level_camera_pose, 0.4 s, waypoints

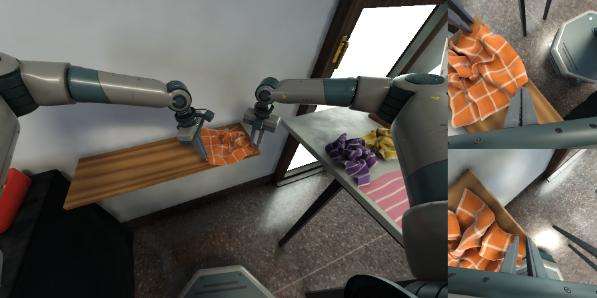R 139 509 515, -3 100 2, 88 3 -48, 16. L -82 481 433, 20 98 1, -19 5 -98, 2. Base. Head -6 46. Camera 522, 0 72 69, 100 0 0
R535627379497600502588503452016 L479620358520598501481505402002 B500500500 E500500

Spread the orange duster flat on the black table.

R533628380497600502588503452009 L480620358520598501481505402005
